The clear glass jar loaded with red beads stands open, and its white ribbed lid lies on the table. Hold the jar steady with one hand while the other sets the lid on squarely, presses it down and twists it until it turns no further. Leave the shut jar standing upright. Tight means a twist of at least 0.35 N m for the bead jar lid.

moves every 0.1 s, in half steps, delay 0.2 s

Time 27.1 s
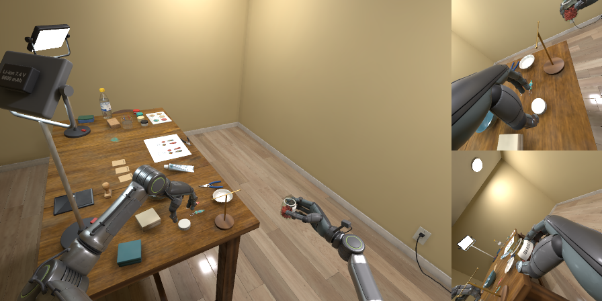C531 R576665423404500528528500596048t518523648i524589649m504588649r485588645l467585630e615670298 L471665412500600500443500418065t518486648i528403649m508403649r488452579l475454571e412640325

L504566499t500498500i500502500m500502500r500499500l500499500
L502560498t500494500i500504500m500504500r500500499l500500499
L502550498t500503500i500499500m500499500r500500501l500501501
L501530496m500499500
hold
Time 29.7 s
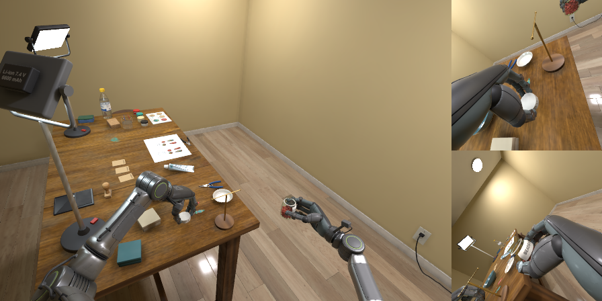C531 R576665423404500528528500596048t517523648i524588649m505588649r485588645l467585630e615670298 L472669415500600501444501417038t518474648i529419649m508417649r489452572l475452565e416644326

L554408599500478500500r500499497l500499498
L569418597500474502500
L583426594500470502500r500499498l500499499
L599434584502466502500
L613442574502464500500
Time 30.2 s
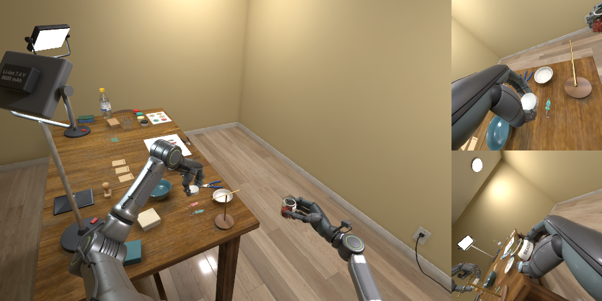C531 R576665423404500529529500596048t517523648i524588649m505588649r485588645l467585630e615670298 L480650433501600500454500411038t518474648i528418649m507417649r489451568l474452561e431637346

Rt502535490r500495499 L626452558502462500500r499498499l500499500
L635460542502460502500
L642470523502460502500
L647476505500458502500
L648484487500458500500
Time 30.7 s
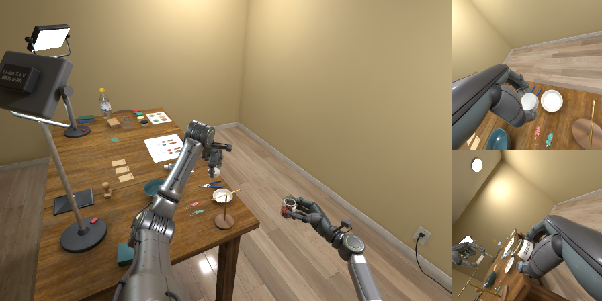C531 R576665423404500529529500596048t517523648i524588649m505588649r485588645l467585630e615670298 L502639448501600499477499403038t518474648i528418649m507417649r488449566l474450561e461634363

L646492475500458500500
L645498462498460500500
L642504451498462502500
L640508443496462501500
L635512434496464501500
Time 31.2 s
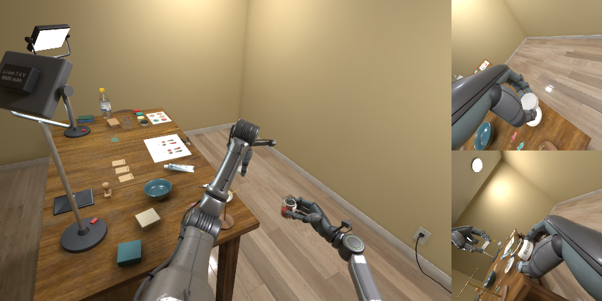C531 R576665423404500528528500596048t517523648i524588649m505588649r485588645l467585630e615670298 L530637447501600499505498400038t518474648i528418649m507417649r488449566l474450561e494636366

L630514429496466501500
L625520424498468502500
L618524425498472500500
L608528429498478500500
L587530444498484500500
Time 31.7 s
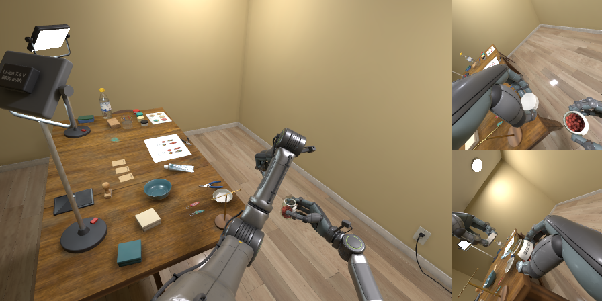C531 R576665423404500528528500596048t517523648i524588649m505588649r485588645l467585630e614670298 L557640435502600496530496405038t518474648i528418649m507417649r488449566l474450561e523637358

L564530460498488502500
L538522478
hold
Rt503535490
hold
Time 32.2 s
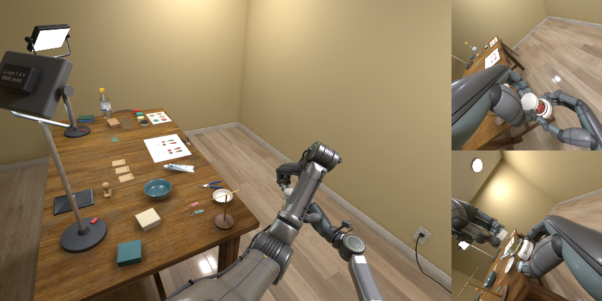C531 R577665423404500528528500596048t517523648i524588649m505588649r485588645l467585630e614670298 L574646425502600495541495409038t518474648i528418649m507417649r488449566l474450561e538639348

hold
hold
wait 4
L500506498502500498500
L502512498
L503518496
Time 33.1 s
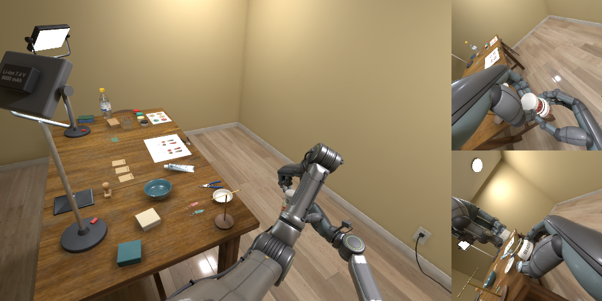C531 R577665423404500528528500596048t518523648i524588649m505588649r485588645l467585630e615670298 L575646424502600495541495409038t518474648i528418649m507417649r488449566l474450561e539639347

L501518496
L501520496
L498520498
L498520498
L498516498502504500500
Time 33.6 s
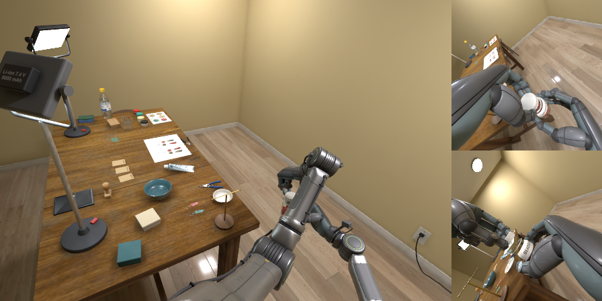C531 R577665423404500528528500596048t518523648i524588649m505588649r485588645l467585630e615670298 L575650424502600496541495409038t518474648i528418649m507417649r488449566l474450561e539641346

L501510496502524498500
Rt503537489i500478495m501487497l500498500 L501504496502550498500
L499502496503578496500t501466490i498517495m500516495
L497502495503596496500
L496502497503608496500
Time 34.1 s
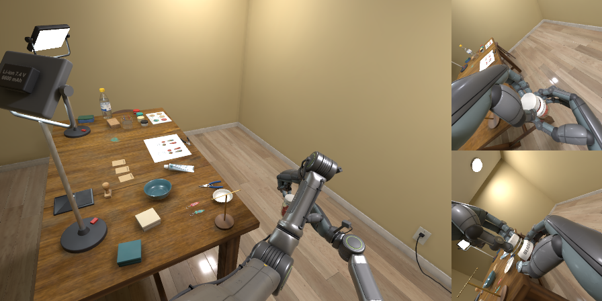C531 R577666423404500529529500596048t518523648i524588649m505588649r484588644l467584630e615670298 L575653424502600496532496405038t519474648i528418649m507418649r488449566l474450561e538644344

L497502495503612494500
L499502496503614494500
L499502496501614494500
L499502496501616494500
L497500495501616492500
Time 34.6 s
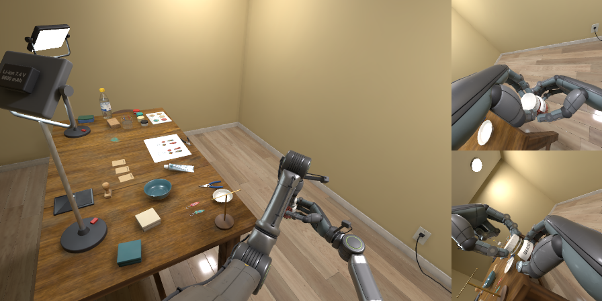C531 R576666423404500529529500596048t518523648i525588649m505588649r484588644l467583630e614670298 L575653424501600496463497407038t518474648i528419649m507418649r488449566l474450561e524649348

L497500495501614492500
L497500495501614492500
L497500495501614492500
L497500495501614492500
L497500495501608492500
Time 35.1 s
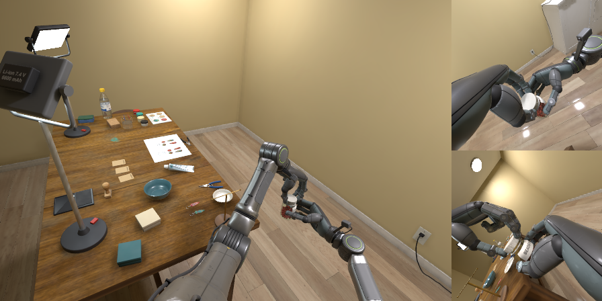C531 R576666423404500529529500596048t518523648i525588649m505588649r484588645l467583630e614670298 L575653424501600496408499461038t518474648i528419649m507418649r488449566l474450561e511642359

L496500497501600494500
L499500496501590494500
L499500496501578496500
L499500496501568496500
L499500494500550498500
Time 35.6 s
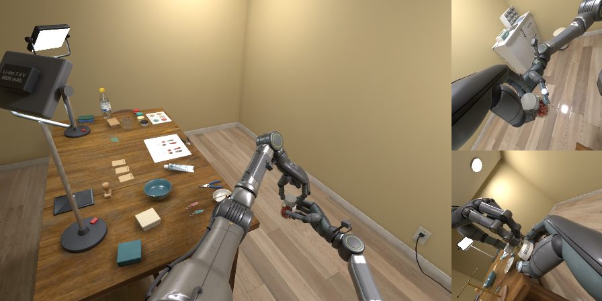C531 R576666424404500529529500596048t518523648i525588649m505588649r484588645l467583630e614670298 L575653424502600496405503532038t518474648i528419649m507418649r488449566l474450561e513624368

L497500493500530498500
hold
hold
hold
L499502494502502500500
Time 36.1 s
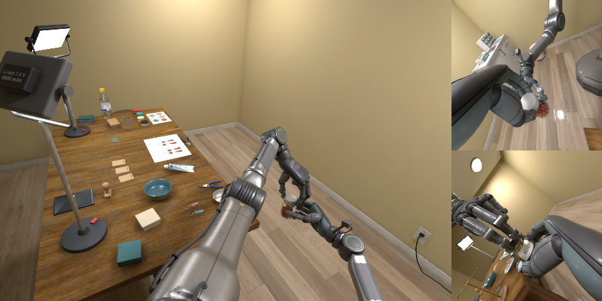C531 R577665423404500529529500596048t518523648i525589649m505588649r484588645l467583630e614670298 L575653424503600496420505560038t518474648i528419649m507418649r488449566l474450561e520610371

hold
hold
Lt501468491i498516496m500515495
Lt500484497i499508498m500507498
Lt500501500i499500500m500501500
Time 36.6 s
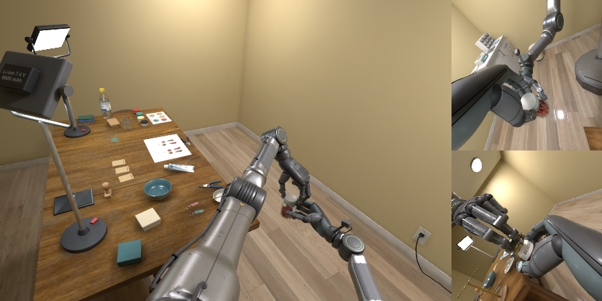C531 R576665423404500529529500596048t518523648i525589649m505588649r484588645l467583630e614670298 L575653424503600496421504561038t518474648i529419649m507418649r488449566l474450561e520610371

Li500499500m500499500
hold
Lt499500500i500499500m500499500
Lt500501500m500499500
Lt500505500i499495500m500495500r500501501l500501501
Lt500507500i499491500m500491500r500502505l501502503
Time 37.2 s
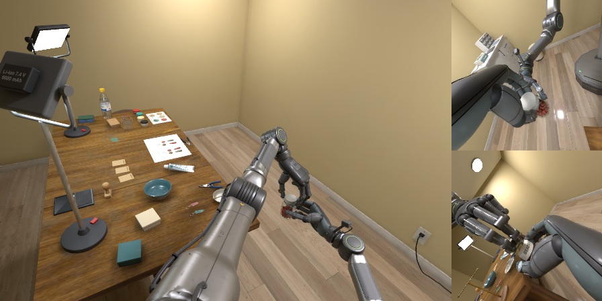C531 R576665423404500528528500596048t518523648i525588649m505588649r485588645l467583630e614670298 L575653424502600496421504561042t518476648i529416649m507416649r488449566l474450561e520610371

L499496494t500505500m500493500r500501504l501504505
Lt500501500i500496500r500502508l501502506
hold
Li500501500r500500504l501500502
L499494494r500500503l501500502
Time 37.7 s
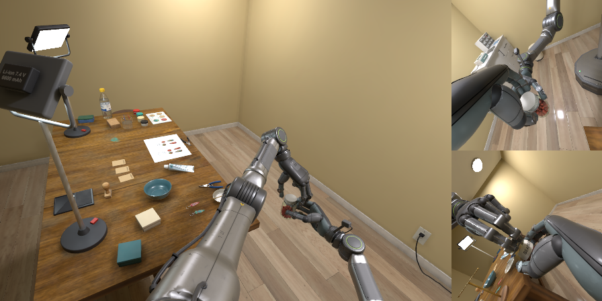C531 R576665423404500528528500596048t518523648i525588649m505588649r485588645l467583630e614670298 L575654424502600496421504561056t518482648i528407649m507407649r488452574l474454567e520610371

L499492494
L499492494500488500500r500500502l500500502
L499494494500472502500l500500502
L497496493498454502500r500500501
L497498495498438502500
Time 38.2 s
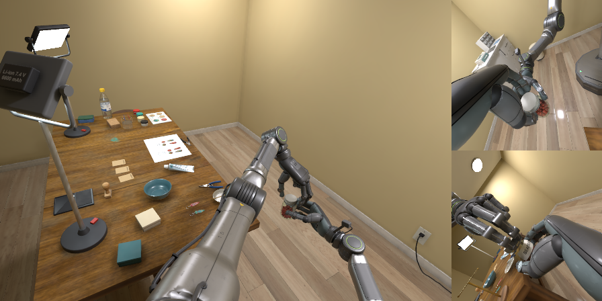C531 R576665423404500528528500596048t518523648i525588649m505588649r485588645l467583630e614670298 L575653424502600497419504559055t518481648i528408649m507407649r488452578l474454570e520610371

L499498496498426502500
L499498496498416502500
L501498494498404502500
L501498494497396504500
L503498494497388504500
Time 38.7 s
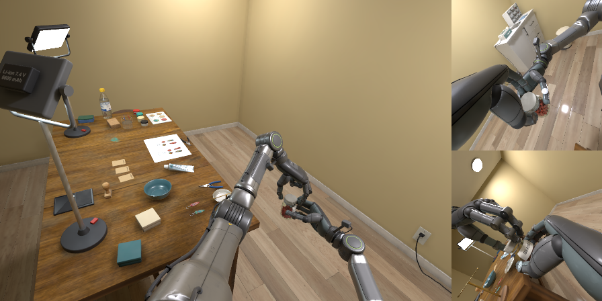C531 R576665423404500528528500596048t518523648i525588649m505588649r485588645l467583630e615670298 L575653424502600496401502516055t518481648i528408649m507407649r488452579l474454571e512627367

L503496496497384504500
L502496498499380504500
L502496498499378504500
L500496498499376504500
L500496498499376504500
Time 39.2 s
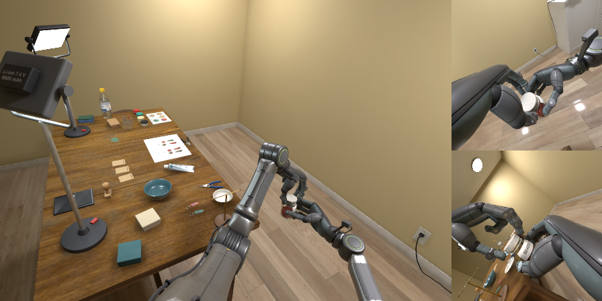C531 R576665423404500528528500596048t519523648i525588649m505588649r485588645l467583630e615670298 L575653424502600495419499442055t518481648i528408649m507407649r488452579l474454571e511644357

L500496498499376506500
L500496498499378506500
L501496496499380508500
L501498496499392508500
L499498496499406508500
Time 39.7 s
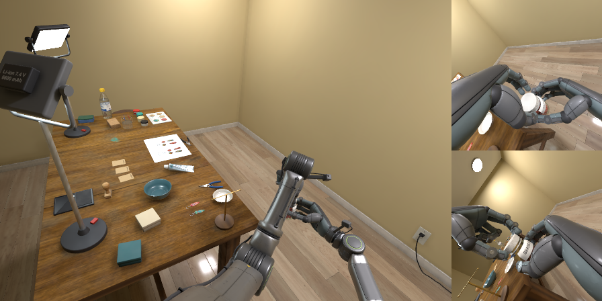C531 R576665423404500528528500596048t519523648i525588649m505588649r485588645l467583630e615670298 L575653424504600496490496401055t518481648i528408649m507407649r488452579l474454571e527649347

L499496496499436506500
L499496496499464504500
hold
L498498498t500499500i500501500m501501500
Lt500495500i500505500m501505500
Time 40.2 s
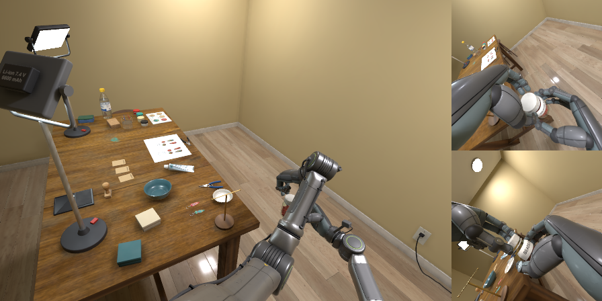C531 R577665423404500528528500596048t519523648i525588649m505588649r485588645l467583630e615670298 L575653424503600496540496409055t518481648i528408649m507407649r488452579l474454571e538643344

hold
Lt500495500i500505500m500505500
Lt500496500i500505500m500505500
Lt500501500i500505500m500505500
Li500505500m500505500
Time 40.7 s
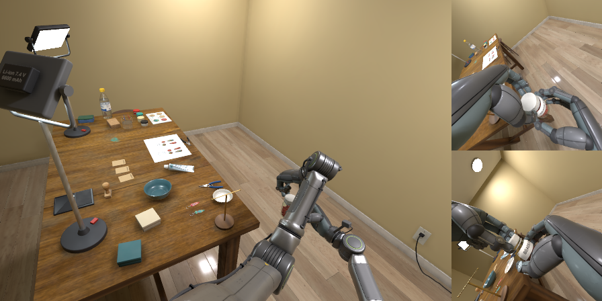C531 R577665423404500528528500596048t519523648i525589649m505588649r485588645l467583630e615670298 L575653424503600496541496409045t518477648i528413649m508413649r488452579l474454571e539643344

Lt500496499i500502499m500502499
Lt501480496i499507498m499507497r500500498l501500498
Lt502468492i499512497m499512496r500500496l501499497
L501498496500502500500t503465490i498516496m499515495
L500498498500522500500r500500496l501499497
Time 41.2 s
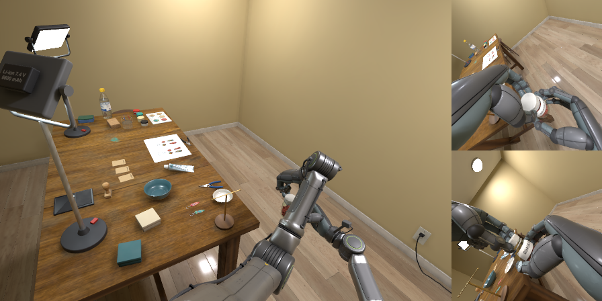C531 R577665423404500528528500596048t519523648i525588649m505588649r485588645l467583630e615670298 L575653424503600496541496409041t518476648i528417649m508417649r488452578l474454570e539643344

L500498498500548498500t503467490i498518495m500517494r500500497l501499497
L498498498503574496500r500500497
L499498496503594496500r500499497l500500497
L499498496503604494500
L499500496503610494500t502466489r500499497l500500497
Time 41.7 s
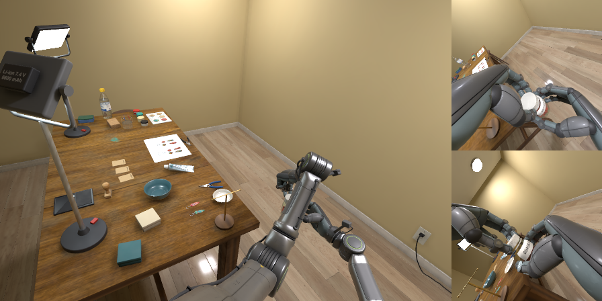C531 R577665423404500529529500596048t519523648i525589649m505588649r485587644l467583630e615670298 L575653424502600496516496401038t519473648i528418649m507417649r488452572l475452565e536646344

L499500496503612494500
L499500494503614494500r500499497l500499498
Rt501537489m500487497r501496499l500499500 L499498494503614492500
L499498494501614492500
L497498495501614492500r499498499l500499499
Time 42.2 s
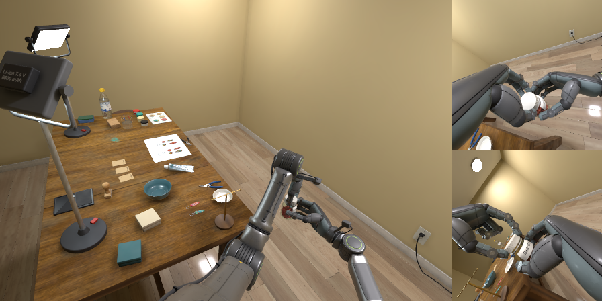C531 R577665423404500529529500596048t519523648i525588649m505588649r485587644l467583630e615670298 L575653424501600496444497418038t518473648i529418649m507417649r488450568l474452561e521649350

L497498495501612492500
L499498496501604492500
L499498496501592494500
L499498496501578494500
L499498494501566496500
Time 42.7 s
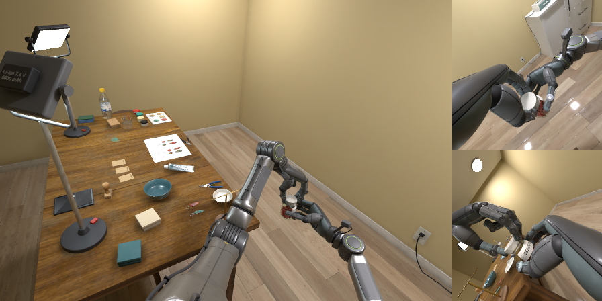C531 R576665423404500529529500596048t517522648i525588649m504588649r485588644l467582630e614670298 L575654424501600497402501479038t520473648i528417649m507417649r488449567l474450560e510640360

L499498494501558496500
L501498494500554498500t495466489m500514495r500500499
Rt505539489i499481496m501489497r500497500 L499498494500552498500
L499498494500552498500t491466489
L499498494500554498500
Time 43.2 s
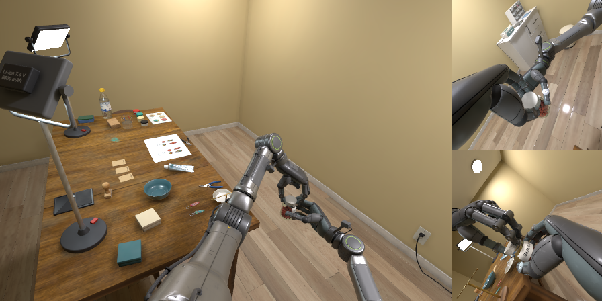C531 R576665423404500530530500596048t516521648i525586649m505587649r485587644l467582630e614670297 L575654424502600497402503519037t526473648i528417649m507419648r488449567l474450560e511629366

L499498496500552498500t488466489
L499498494500540498500
Rt506540489i500482496r500496500 Lt486466489
hold
Lt483466489m501512496
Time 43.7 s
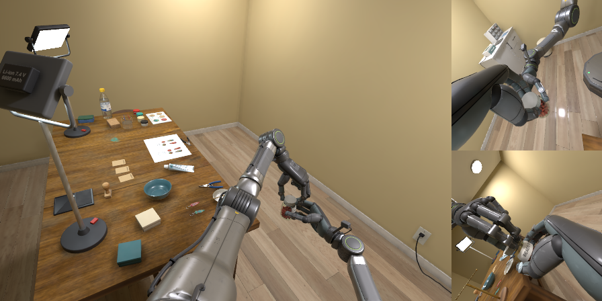C531 R576665423405500531531500595048t516520648i524586649m505586649r485587644l467582630e614671297 L575654424503600496413504550037t528473648i527417649m506420648r488449566l474450560e516617370

hold
Lt482466488
Rt505533492i499486497m500493499 Lt481466488
Rt502513498i500495499m500497499r500499500
Rt499500500i500501500m500501500r500501500 L499498494
Rt499500500l500501500 Lt482466488
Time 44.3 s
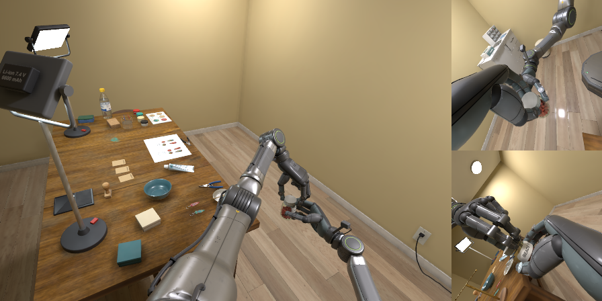C531 R576665424405500531531500595048t517520649i525585649m505586648r485586645l467582630e613671297 L575654424503600496414504551037t527473648i527417649m506420648r488449566l474450560e517616370

Rt500499500m500501500r500502500l500502500 Lt494469490m501519493
Rt500499500i500499500r500502500 Lt505472492i498515496m500521492
Rt500498500i500501500m500501500r500503500l500503500 Lt511472493
Rt500494499i500504500m500506500r500506500l500508500 Lt514471493i498512497m498521492
Ri500509500m500511500r500509500l500514500 Lt514470492
